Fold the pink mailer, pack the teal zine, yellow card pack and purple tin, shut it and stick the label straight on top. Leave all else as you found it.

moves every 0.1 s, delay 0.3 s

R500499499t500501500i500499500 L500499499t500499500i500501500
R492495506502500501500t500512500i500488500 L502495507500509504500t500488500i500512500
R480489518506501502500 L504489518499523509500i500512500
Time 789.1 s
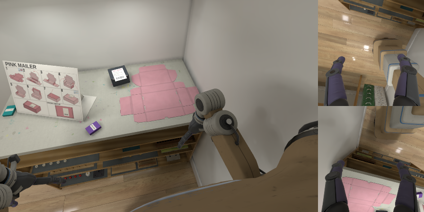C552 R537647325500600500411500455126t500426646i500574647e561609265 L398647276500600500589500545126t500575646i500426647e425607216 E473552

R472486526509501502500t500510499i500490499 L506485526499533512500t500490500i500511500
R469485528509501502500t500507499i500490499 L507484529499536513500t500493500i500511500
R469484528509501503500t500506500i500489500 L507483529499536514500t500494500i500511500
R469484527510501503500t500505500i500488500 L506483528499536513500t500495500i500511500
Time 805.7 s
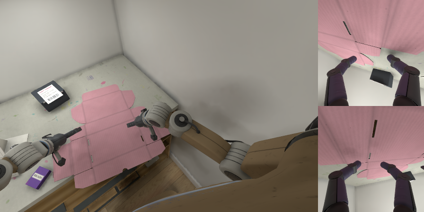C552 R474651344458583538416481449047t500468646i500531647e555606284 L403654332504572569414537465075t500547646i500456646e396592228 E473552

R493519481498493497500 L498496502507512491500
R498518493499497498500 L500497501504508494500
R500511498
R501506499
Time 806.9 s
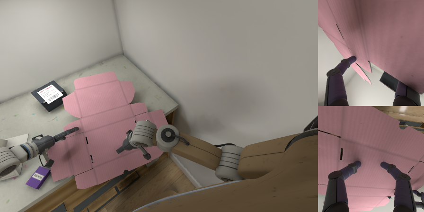C552 R465659323461588525429488431047t500468646i500531647e551606283 L402652334535558573418557493073t500545646i500456646e393585235 E473552

hold
R501500500 L508499501
R501499500 L515499503
L520498506
L520498507
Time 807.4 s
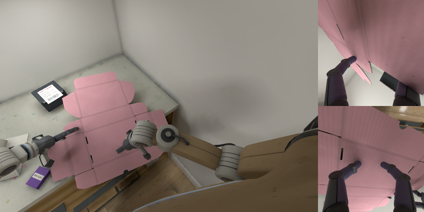C552 R465659323461588525428488431047t500468646i500531647e551606283 L402652334535559573418557493073t500545646i500456646e393585235 E473552

L513498504
R500498500 L506498501
R499491500t500499500
R497484503500498500500
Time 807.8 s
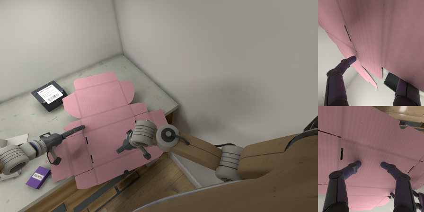C552 R465659323461588525428488431047t500468646i500531647e551606283 L409652336535559573418557493073t500545646i500456646e396587236 E473552

R495486513502493498500
R491491523505488496500
R490496528506485494500
R491498529505485494500
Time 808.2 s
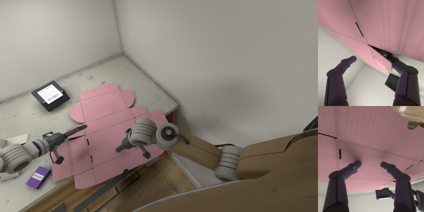C552 R465656324461589525429488430047t500468646i500531647e550606283 L410652337535559573418557493073t500545646i500456646e397587236 E473552

R491501527505486494500
R492504525505487495500
R495508516503491497500
R500512506 L502497500t500499499
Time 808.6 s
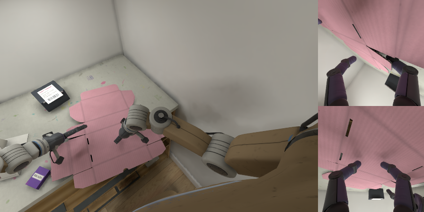C552 R461654335463590524444499417047t500467646i500531647e542602291 L410652337535559573418557493073t500545646i500456646e397587235 E473552

R502509501501500500500 L510487502497498501500
L518478505494496503500
L524478509494495505500t500499500
L528484512495494506500
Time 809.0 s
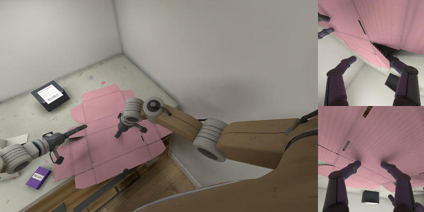C552 R458657342464591523456505410047t500467646i500532646e538597298 L410652337535558573418557493073t500545646i500456646e397587235 E473552

Ri500500502 L530492513495493506500
L531499513495493507500t500498501
Ri500500503 L529508512495494507500
L525514510495494507500
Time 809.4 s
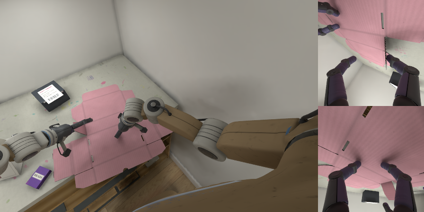C552 R457657343463590523456504410048t500467646i500532645e538597299 L419645341526566571416551483073t500546645i500456646e399589236 E473552

L520518508495493507500t500498500
L515518506496494507500
L509512503497496505500
hold
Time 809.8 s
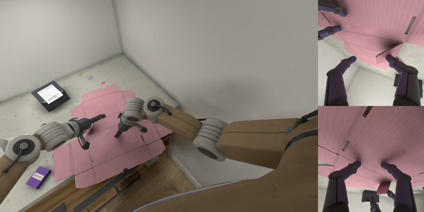C552 R457657343463590522456504410048t500467646i500532646e537597299 L430648346512573567413541471073t500545646i500456646e408590243 E473552

L501501499
Ri500500503
R502507499 L500499499500501500500t500494500i500506500
R502510499 L496494497499504504500t500489500i500512500
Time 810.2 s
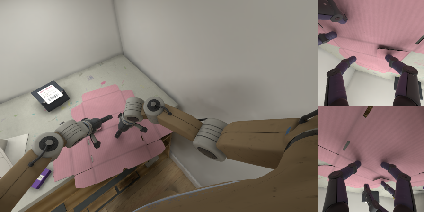C552 R457657343463590522456504410048t500467646i500532646e537597299 L433653347503576564413534465071t500544646i500456646e414589247 E473552

R502513500 L490488496498507508500t500493500i500507500
R503514500 L484487493499509509500t500492499i500512499
Ri500502503 L479489491499509509500t500482496i500526494
L477494489499510509500t500473491i500538486
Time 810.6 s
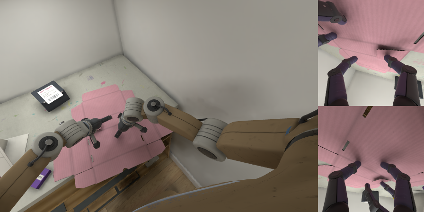C552 R457657343462590522456504410047t500467646i500531646e537597299 L432651347502577564410529468057t500536646i500463647e412588248 E473552

L477498489500510508500t500504501i500495501
Ri500502504 L477502489500509507500
L479506488500509507500t500518505i500476507
Ri500503504 L496505481500512508500t500506501i500490502
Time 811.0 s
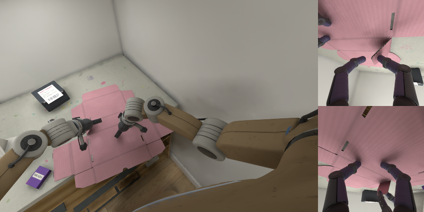C552 R457658343462590521456503410047t500467646i500531645e537597299 L424648344500578563404518479015t500518642i500487641e405587245 E473552

L515503473500514509500t500501500
L524502470500515510500
L524502471500515510500
Ri500504505 L525502471500516509500
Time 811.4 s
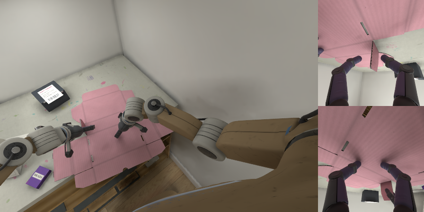C552 R457658343462590521456503410047t500467646i500531645e537597299 L419650336501578563400505496048t500533646i500468647e397587238 E473552

L525502471500515509500
L525502471500515509500
L524502471500515509500
L524502471500516509500
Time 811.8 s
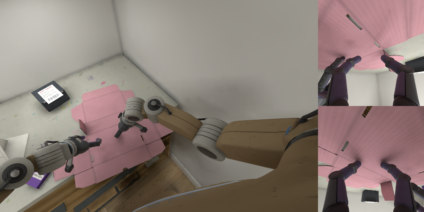C552 R457658343462590521456503410047t500467646i500531645e537597300 L428651325504578563402492516048t500533646i500468647e394589232 E473552

L525502471500516509500
Ri500505505 L524502471500516509500
L524502471500516510500
L525502470500516510500
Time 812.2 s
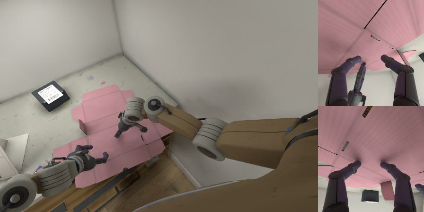C552 R457657343462590521456503410047t500467646i500531646e537597300 L440652311508578562411477540048t500533646i500468647e391589227 E473552

Ri500506504 L523504473500514509500
L517515481500511509500e505501507
L511525491501507508500
L502519504501503506500
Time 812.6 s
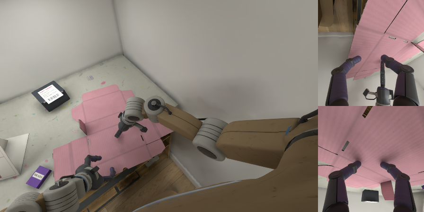C552 R457657343462590521456503410047t500467646i500531647e537597300 L449653299510579560425466557048t500533646i500468647e391589225 E473552

Ri500507504 L495506513501499504500
L492499517501497503500
Ri500507503 L493496517500497503500
L495485512499497501500
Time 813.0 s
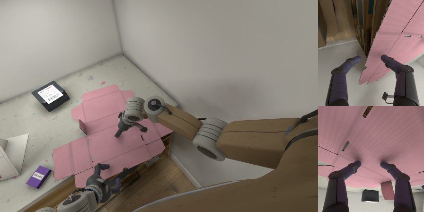C552 R457657343462590521456503410047t500467646i500531647e537597300 L453660295508580560437458565048t500533646i500468647e393590229 E473552

L496473508498497498500i500501500
L495468510498497497500
L492470516498496497500i500505499
L489475522498495497500i500507499
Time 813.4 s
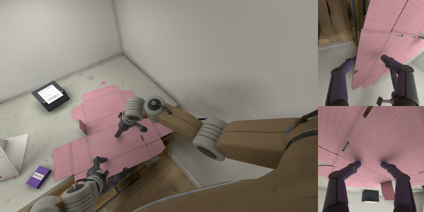C552 R457657343462590521456503410048t500467646i500532646e537597300 L451658301502580560436455562050t500533646i500466647e395590230 E473552

Ri500507504 L487482527498495497500i500510499
L486491530497495497500i500512498
L486498531497495498500i500514498
L486505529498495499500i500514498
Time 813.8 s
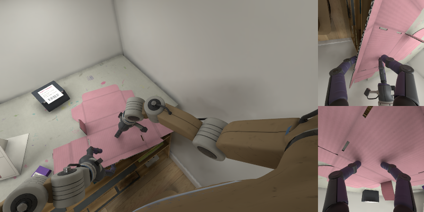C552 R457658343462590522456503410048t500467646i500532646e537597300 L447647306502582558431460560055t500533646i500461647e398593229 E473552

L487509525499495499500i500514498
L491507516i500515498
Ri500508504 L497502506
L502494494501500501500i500512499
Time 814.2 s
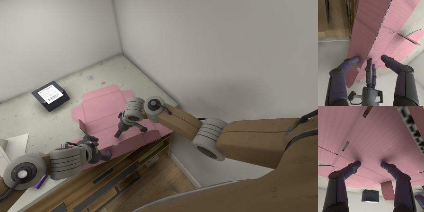C552 R457658343462590522456503410048t500467646i500532646e537597300 L441647319501584554426464557052t500533646i500464646e403592237 E473552

L507489484502502501500i500513499
L511492476503505500500
L513497474503506500500i500504500
L513503472502506499500i500500501
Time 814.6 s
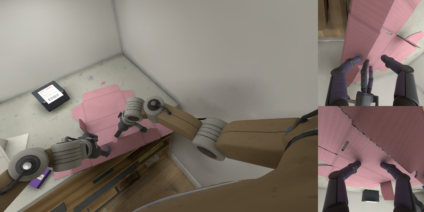C552 R457658343462590522456503410047t500467646i500531646e537597300 L441646320501584554425465556045t500533646i500471646e403592237 E473552

Ri500509505 L510506473501504498500i500497501
L499502469499498495500i500495501
L487495464498492493500i500493501
L481491462497488492500i500493500
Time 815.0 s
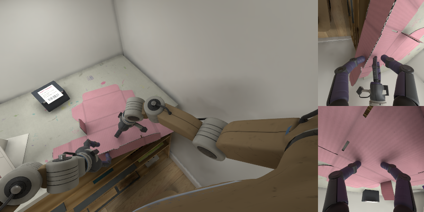C552 R457658343462590522456503410047t500467646i500531646e537597300 L446645309506582557430463561038t500533646i500477645e399594229 E473552

L480490463497487493500i500495500
Ri500510504 L480490463496487494500
L482491465496487495500
L488495479497491497500
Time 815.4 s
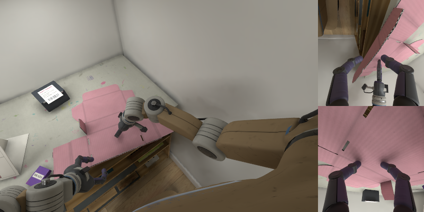C552 R457657344462590522456503410047t500467646i500531647e537597300 L443644295508583556421471554045t500533646i500471647e394594216 E473552

Ri500511504 L495499493
hold
Ri500511503
Ri500511503
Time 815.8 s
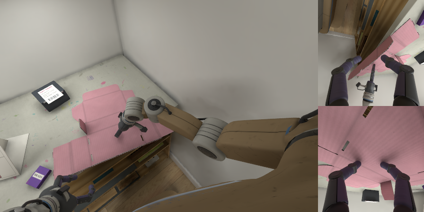C552 R457657344462590522456503410047t500467646i500531647e537597300 L435640281505584554411479541047t500533646i500469646e390593209 E473552

Ri500511503
L500500501
Ri500511504 L500501502
hold
